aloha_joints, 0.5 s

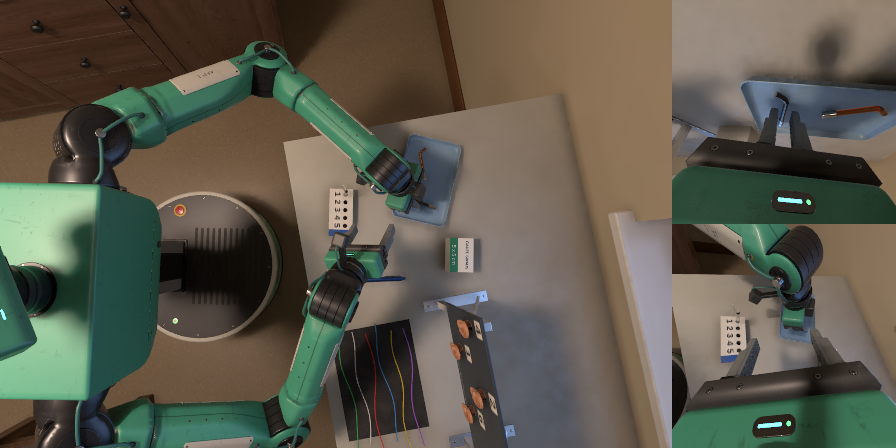R joints 54 11 -50 108 -132 78 -30, 582 111 193, 38 65 -66, 87 0 49, 76. L joints 51 37 -53 94 -133 74 -156, 711 201 29, 47 -18 -86, 35 94 0, 18. Torso joints 567. Camera 500 68 1060, 1 6 -100, 100 2 1
[0.883, 0.640, -0.918, 1.639, -2.316, 1.285, -2.726, 0.17, 0.943, 0.199, -0.881, 1.888, -2.299, 1.365, -0.516, 0.69, 0.567]

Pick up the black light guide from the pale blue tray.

[0.871, 0.637, -0.926, 1.628, -2.325, 1.263, -2.727, 0.17, 0.943, 0.199, -0.881, 1.887, -2.299, 1.365, -0.517, 0.69, 0.567]
